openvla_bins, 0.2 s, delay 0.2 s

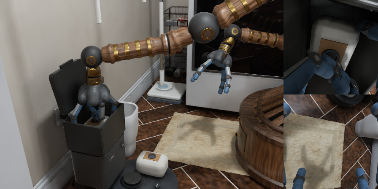R 336 -51 1530, -41 91 1, -59 -27 76, 195, tips 0 -110 179, 109 0 179, 0 109 179, -109 0 179. L -187 114 1245, -2 89 46, 80 -26 54, 148, tips 0 83 179, -26 0 110, 0 -85 179, 15 0 140. Camera 1013, -4 -90 -44

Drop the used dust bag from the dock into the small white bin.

128 128 128 128 128 128 255 128 128 128 128 128 128 128 128 128 128 128 128 128 128 128 128 128 128 192 128 128 128 128 128 128 128 128 128 128 128 128
